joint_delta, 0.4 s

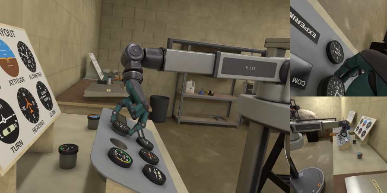R joints 10 89 173 32 -88 -162, 742 -17 155, 63 15 -76, -64 66 -40, 52, tips 14 13 122, 24 79 123, 6 80 123, -8 29 64, -17 31 56. Torso joints 669. Base. Camera 1009 572 368, -48 -86 -18, -88 47 11

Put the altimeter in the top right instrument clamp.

R500498500500502499502t500499500i500501500m500501500r500500499l501500500 B500500500
